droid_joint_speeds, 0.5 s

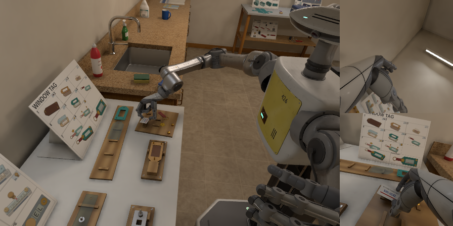R joints 26 69 -35 108 -128 47 -114, 590 -286 34, 10 41 -91, 97 -22 1, 14, tips 16 29 122, 18 72 123, 7 47 74, -11 45 66. L joints 1 40 79 140 -97 69 -106, 341 426 492, 80 -60 3, -55 -75 -37, 104, tips 9 10 133, 25 -112 135, 7 -113 135, -11 -113 131. Torso joints 738. Base. Camera 508 642 765, -3 -80 -59, -100 -1 6

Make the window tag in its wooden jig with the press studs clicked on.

[0.03, 0.03, 0.01, 0.02, 0.04, 0.03, 0.00, 0.89, 0.000, 0.000, 0.000, 0.000, 0.000, 0.000, 0.000, 0.000, 0.000, 0.000, 0.000, 0.000, 0.00, 0.00, 0.00, 0.00, 0.00, 0.00, 0.00, 0.00, 0.000, 0.000, 0.000, 0.000, 0.000, 0.000, 0.000, 0.000, 0.000, 0.000, 0.000, 0.000, 0.000, 0.000, 0.000, 0.000]
